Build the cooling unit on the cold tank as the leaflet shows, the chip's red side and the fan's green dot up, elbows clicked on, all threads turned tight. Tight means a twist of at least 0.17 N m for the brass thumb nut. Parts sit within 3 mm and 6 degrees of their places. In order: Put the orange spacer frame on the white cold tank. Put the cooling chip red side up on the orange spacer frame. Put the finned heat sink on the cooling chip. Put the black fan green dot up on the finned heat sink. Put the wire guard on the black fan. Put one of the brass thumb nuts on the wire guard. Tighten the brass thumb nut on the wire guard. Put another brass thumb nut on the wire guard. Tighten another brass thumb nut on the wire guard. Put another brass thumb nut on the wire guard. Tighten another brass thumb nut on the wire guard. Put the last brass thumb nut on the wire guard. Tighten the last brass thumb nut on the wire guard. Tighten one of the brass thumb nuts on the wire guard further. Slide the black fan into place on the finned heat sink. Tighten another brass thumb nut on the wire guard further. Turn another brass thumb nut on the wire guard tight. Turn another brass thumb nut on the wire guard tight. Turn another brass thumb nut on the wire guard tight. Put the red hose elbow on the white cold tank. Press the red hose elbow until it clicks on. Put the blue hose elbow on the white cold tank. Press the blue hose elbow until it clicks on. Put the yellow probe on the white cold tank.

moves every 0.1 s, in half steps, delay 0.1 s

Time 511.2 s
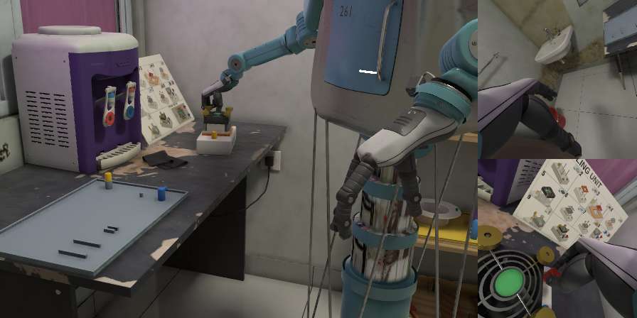C518 R478591658500600500416500554007t515532624i515564625m506545563e554513611 L546560385500600500590500544096t515512623i521394624m504394625e640511390

Rt500494500i500505500m500498503
Ri500503500m500498505
Rm500500506
Rm500500506
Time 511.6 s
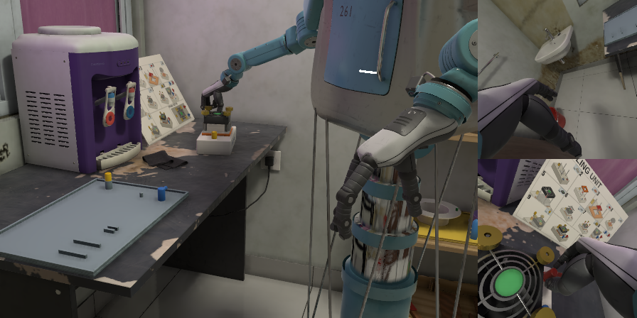C518 R478591658500600500416500554014t515526625i515568625m506543566e554513611 L546560385500600500590500544096t515512623i521394624m504394625e640511390

Rm500500503
Rm500500502
Rm500500502
hold
Rm500500502
R500490500m500500502
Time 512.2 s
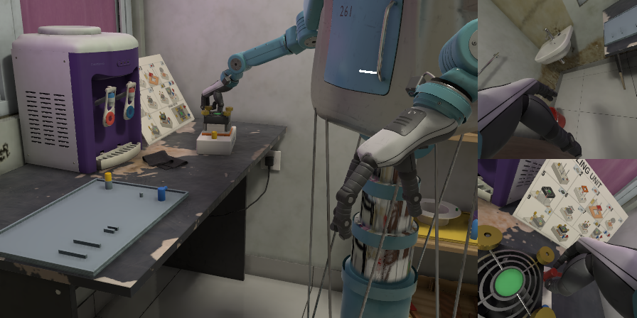C518 R478591658500600500416500554015t515526624i516568625m507543572e554513611 L546560385500600500590500544096t515512623i521394624m504394625e640511390

R500474500m500500502
R508470497
R518478491
R521490489e528488504
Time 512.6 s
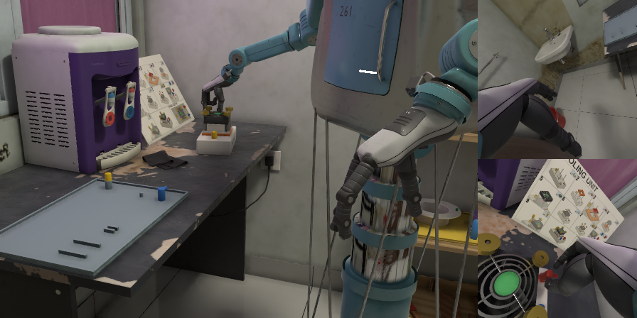C518 R479587658500600500416500554015t515526624i516568625m507543574e557512612 L545560385500600500590500544096t515512623i521394624m504394625e640511390

R521498492e523492502
R513502494
hold
hold
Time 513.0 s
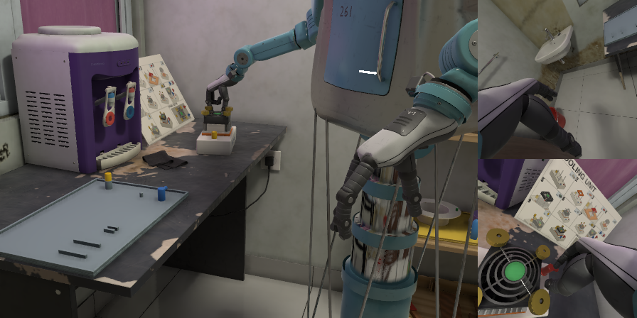C518 R483586656500600500416500554015t515526624i516568625m507543574e562510612 L545560385500600500590500544096t515512623i521394624m504394625e640511390

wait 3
R500504500
R501506502499500498500
R500508500
R500508500
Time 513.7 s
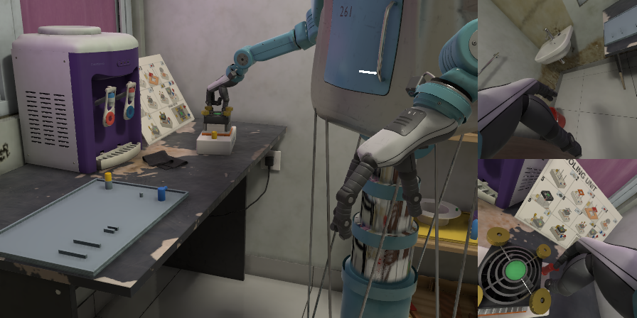C518 R483587656500600500416500554015t515526624i516568625m507543574e561510612 L546560385500600500590500544096t515512623i521394624m504394625e640511390

R500508500
R502508499
R502512499i499501500
R502514499
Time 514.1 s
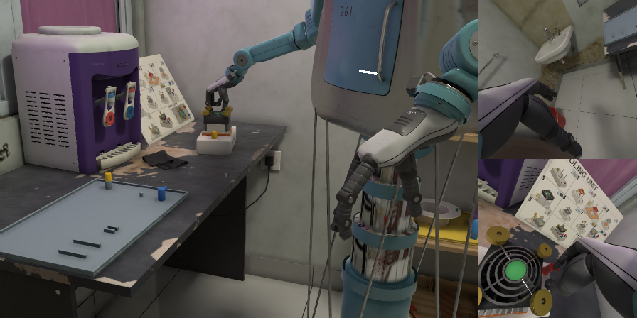C518 R482588656500600500416500554014t515526624i516567625m507543574e561511612 L546560385500600500590500544096t515512623i521394624m504394625e640511390

R504516500
R504518500i500503501
R506520499
R506524499i500505502
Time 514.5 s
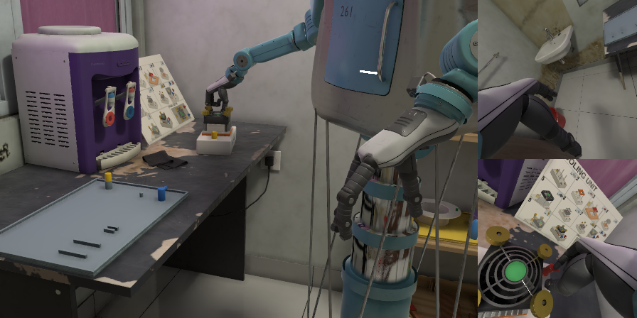C518 R482588656499600500416499554013t515526624i515566624m507543574e560511612 L546560385500600500590500544096t515512623i521394624m504394625e640511390

R506526499
R506528499i500506502
R508530497i500507502
R508532497i500509503
